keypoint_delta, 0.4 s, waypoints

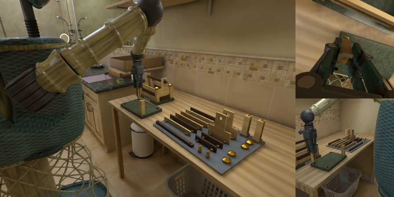R -80 355 1182, 0 100 0, 62 0 -79, 23. Base. Camera 491, -1 36 93, 100 3 0

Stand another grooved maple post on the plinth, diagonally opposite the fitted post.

R500505500514500481486500518 B500500499
